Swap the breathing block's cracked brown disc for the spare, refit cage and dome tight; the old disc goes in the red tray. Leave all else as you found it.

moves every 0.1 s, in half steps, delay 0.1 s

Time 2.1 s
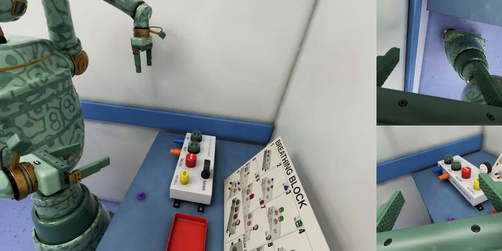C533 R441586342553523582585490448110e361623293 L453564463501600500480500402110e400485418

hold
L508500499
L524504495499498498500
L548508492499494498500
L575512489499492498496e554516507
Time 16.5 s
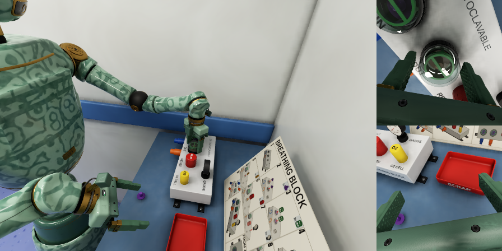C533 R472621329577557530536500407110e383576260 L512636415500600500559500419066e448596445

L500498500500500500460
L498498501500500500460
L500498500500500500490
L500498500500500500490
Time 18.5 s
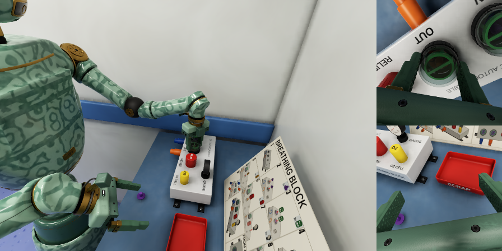C533 R472621329577557530536500407110e383576260 L512636415500600500561500580053e444599433

L501498502498392501500
L501498504498392501500
L501498504497390499500e497500480
L501498504497392499500
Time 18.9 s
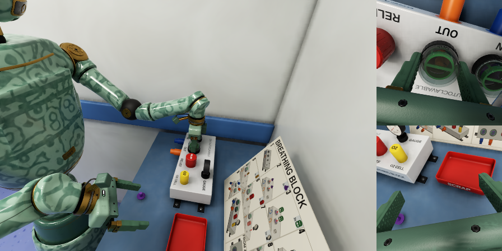C533 R472621329577557530536500407110e383576260 L512636415500600500492500600053e442598427

L501498504497394499500
L501498504497392499500
L501498504497392499500e497496486
L501498504497392499500
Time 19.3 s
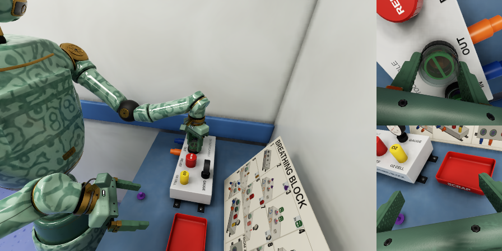C533 R472621329577557530536500407110e383576260 L512635415500600501421499562053e442597423

L501498504499392498500
L501498504499390498500
L502498506499390498500e499498492
L502498506499392498500
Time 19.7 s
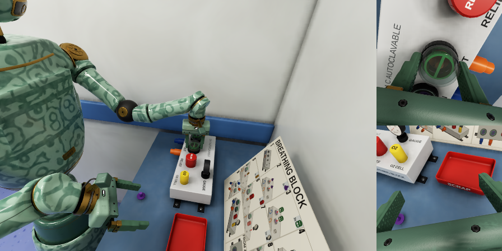C533 R472621329577557530536500407110e383576260 L512635415499600501401499484053e441596420

L500498506499392498500
L500498506499392498500
R499498503 L500498506499392498500
L500498504499392498500
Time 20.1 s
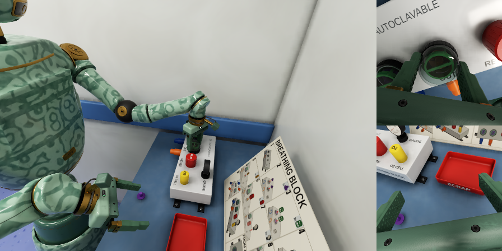C533 R472621329577557530536500407110e383576260 L512635415499600500445500416053e441594417

L500498504499390498500e499500498
L500498506499392498500
L500498506499394498500
L500498506499410498500
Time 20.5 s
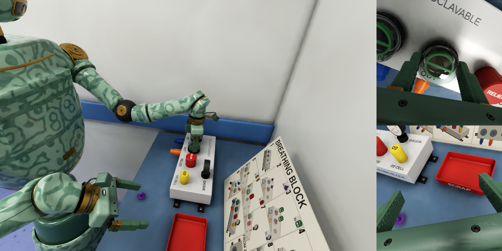C533 R472621329577557530536500407110e383576260 L512635415499600500525500403053e441594416

L500498504499428498500
L500498504499454498500
L500498504499480498500
L500498506500494500500
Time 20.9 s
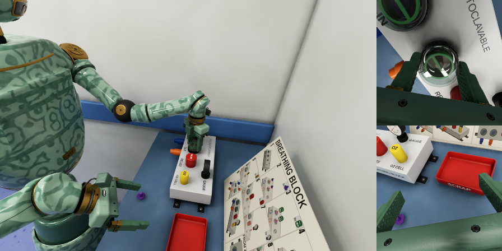C533 R472621329577557530536500407110e383576260 L512635415499600500566500425053e440593415

hold
hold
L501498502499500498516
L500498500499504498500
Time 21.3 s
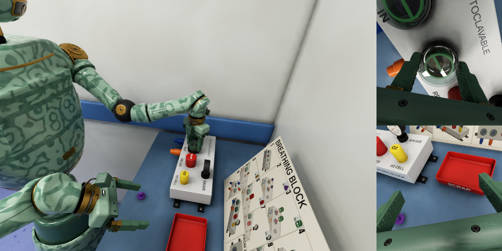C533 R472621329577557530536500407110e383576260 L512635415499600500567500426054e440593415

L499500498500528500500
L499500498500554500500
L500498500500580500500e502508512
L498498501502598499500e504516526
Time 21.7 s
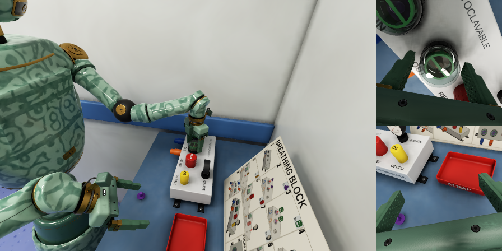C533 R472621329577557530536500407110e383576260 L512635415500600500535500406069e441594416

L498500501502606499500
L498500501500608500500
L498500501500608500500e503506514
L500498500500610500500
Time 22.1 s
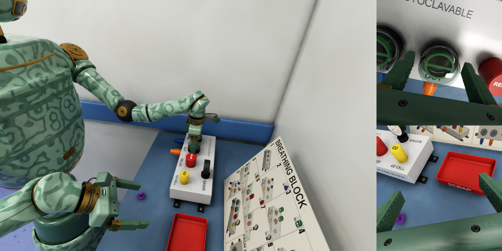C533 R472621329577557530536500407110e383576260 L512635415500600500465500406069e441596420

L500498500500610500500
L501498502500608500500e504508516
L500500500500608500500
L498500501500608500500
